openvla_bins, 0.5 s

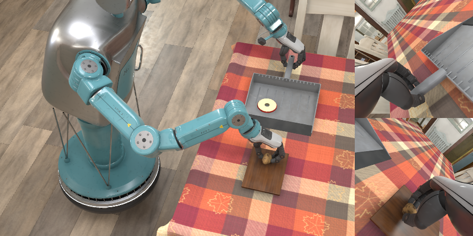R 292 123 1696, 6 69 72, 98 11 -19, 23, tips 15 25 124, 21 63 125, 4 62 126. L 423 -198 1965, 6 69 72, -95 -17 24, 17, tips 15 -26 125, 21 -58 126, 4 -59 126. Camera 1368, -5 -68 -73

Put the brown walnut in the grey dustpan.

149 79 143 128 125 125 23 128 126 129 128 129 128 128 128 128 128 128 128 128 128 128 6 128 128 128 128 128 128 128 128 128
